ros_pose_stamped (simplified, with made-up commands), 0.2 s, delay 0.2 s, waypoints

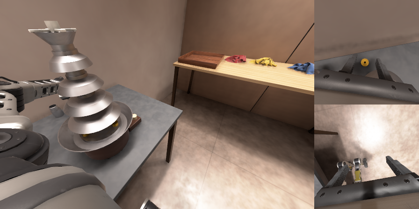R 388 -309 254, 0 0 -100, 0 -100 0, 110. L 337 834 57, 30 57 -77, 88 -47 0, 55. Base. Head 31 38. Camera 114 45 466, 67 41 -61, 52 -85 0
right_pose: {position: {x: 0.3877, y: -0.3093, z: 0.2536}, orientation: {x: -1.000, y: 0.000, z: 0.000, w: 0.001}}
right_gripper: {position: 0.1100}
left_pose: {position: {x: 0.3374, y: 0.8340, z: 0.0565}, orientation: {x: -0.806, y: -0.483, z: -0.294, w: 0.175}}
left_gripper: {position: 0.0547}
base: {forward: 0.0000, left: 0.0000, turn_left: 0.000}
head: {pan: 0.549, tilt: 0.660}

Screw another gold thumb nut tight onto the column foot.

right_pose: {position: {x: 0.3873, y: -0.3094, z: 0.2537}, orientation: {x: -1.000, y: 0.000, z: 0.000, w: 0.001}}
left_pose: {position: {x: 0.3377, y: 0.8338, z: 0.0252}, orientation: {x: -0.806, y: -0.483, z: -0.293, w: 0.175}}
base: {forward: 0.0002, left: -0.0001, turn_left: 0.000}
